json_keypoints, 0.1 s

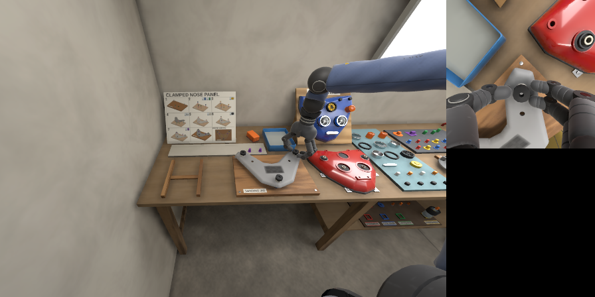R 673 -480 69, 0 0 -100, -85 -53 0, 31, tips 0 -27 159, 15 26 160, -15 26 160. Base. Camera 140 -22 598, 76 -13 -64, -17 -99 0
{"arm": {"points": [673.7, -479.8, 188.8, 695.0, -466.1, 68.8, 651.9, -493.1, 68.8], "thumb": [0.0, -27.4, 159.0], "index": [15.2, 26.1, 160.0], "middle": [-15.2, 25.8, 160.2]}, "base": [0.0, 0.0, 0.000]}

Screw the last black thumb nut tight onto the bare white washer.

{"arm": {"points": [674.1, -479.0, 188.8, 688.7, -458.4, 68.8, 658.4, -499.3, 68.9], "thumb": [0.0, -27.8, 158.5], "index": [15.2, 26.2, 159.9], "middle": [-15.2, 25.9, 160.1]}}
